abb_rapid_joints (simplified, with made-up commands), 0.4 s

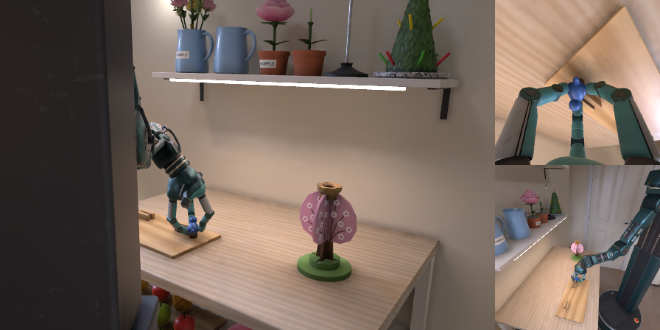R joints 1 27 61 -42 -93 -61, 552 -95 893, 23 -11 -97, 42 91 0, 27, tips 0 -24 152, 19 11 152, -18 10 152. Torso joints 811. Base. Camera -442 -185 1273, 97 -5 -22, -4 -100 2
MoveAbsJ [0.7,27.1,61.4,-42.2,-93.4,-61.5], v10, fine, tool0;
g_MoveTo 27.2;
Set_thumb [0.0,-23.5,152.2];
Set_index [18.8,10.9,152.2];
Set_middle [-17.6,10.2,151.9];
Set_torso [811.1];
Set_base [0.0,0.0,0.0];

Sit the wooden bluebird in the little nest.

MoveAbsJ [1.6,25.9,68.2,-42.6,-97.0,-65.9], v80, fine, tool0;
g_MoveTo 10.9;
Set_thumb [0.0,-13.5,148.2];
Set_index [7.8,3.9,146.2];
Set_middle [-8.6,5.2,146.9];
